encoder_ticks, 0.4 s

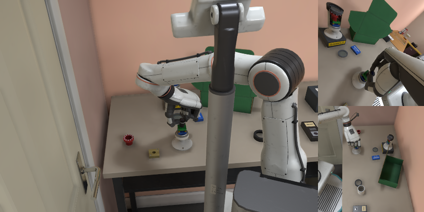R joints -71 4 109 -65 99 91, 324 368 106, 1 1 -100, 77 -64 0, 6, tips 25 47 154, 26 85 157, 9 64 89, -15 61 79, -31 60 72. Torso joints 435. Base. Camera -612 58 854, 76 33 -56, 36 -93 -5
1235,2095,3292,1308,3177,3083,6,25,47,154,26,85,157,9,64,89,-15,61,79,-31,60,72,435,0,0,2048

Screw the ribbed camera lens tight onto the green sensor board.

1286,2234,3122,1314,3461,3210,0,26,62,147,29,68,148,9,64,89,-15,61,79,-30,59,73,435,0,0,2048
